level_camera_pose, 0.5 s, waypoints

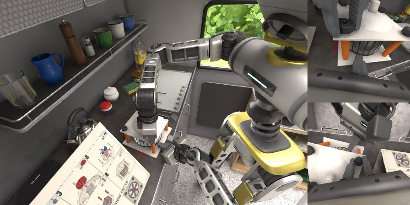R -47 523 378, 0 100 0, 0 0 -100, 24. L -17 611 401, -61 50 61, 71 1 70, 0. Base. Camera 1491, -5 66 75, 100 8 0
R488631344500600500500500400024 L496653350439550561571501570000 B500500500

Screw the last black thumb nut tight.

R488631344500600500490500400000 L496656349440553560571501571000
